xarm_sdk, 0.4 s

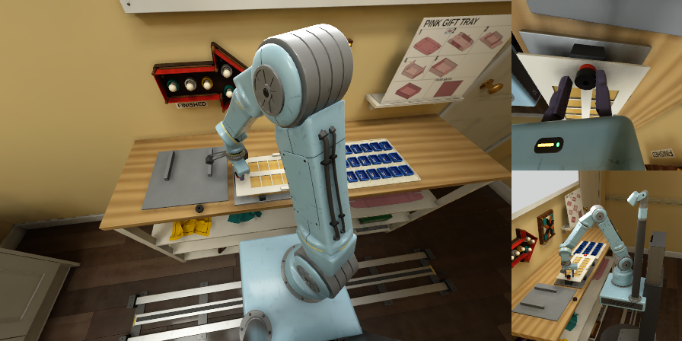R 424 192 76, 0 0 -100, 95 33 0, 38. Base. Camera 13 175 614, 59 -8 -80, -13 -99 0
arm.set_servo_cartesian([423.9, 192.1, 76.1, 180.0, -0.3, 109.0])
arm.set_gripper_position(448)
base.move(0.0, 0.0, 0.0)

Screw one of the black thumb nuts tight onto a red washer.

arm.set_servo_cartesian([416.2, 202.5, 75.9, 180.0, -0.3, 160.5])
base.move(0.0, -0.2, 0.0)
